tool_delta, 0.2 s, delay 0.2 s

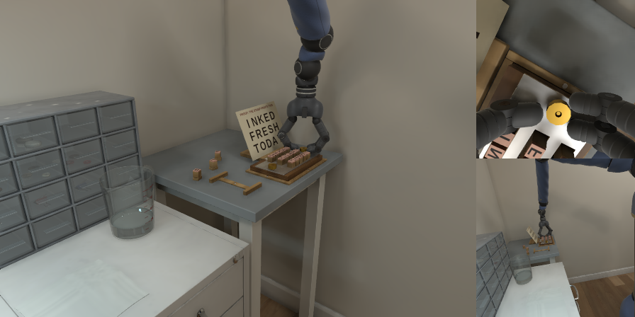R 204 383 1053, 0 100 1, 98 0 -21, 24, tips 0 -24 159, 15 22 160, -15 23 160. Base. Camera 409, 0 36 93, 100 1 0

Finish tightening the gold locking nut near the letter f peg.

R500500500500500501490t500505500i500495500m500495500 B500500500
